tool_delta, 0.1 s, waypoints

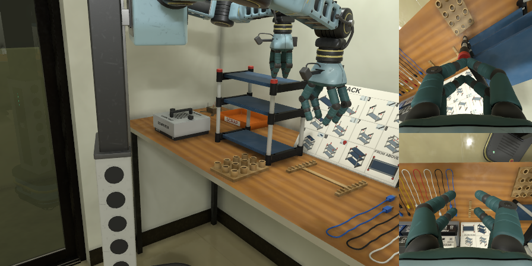R 305 237 862, 0 100 0, -57 0 82, 32, tips 19 -24 131, 19 24 131, -19 24 131, -19 -24 131. L 271 191 1220, 1 100 0, -6 0 100, 0, tips 19 7 129, 19 -3 127, -19 -6 128, -19 4 128. Base. Camera 1297, 0 31 95, 100 -1 0

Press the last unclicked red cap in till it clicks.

R500500500501500501500i500500500m500500500r500499500 L500500520t500501501i500500500m500502499r500498499 B500500500
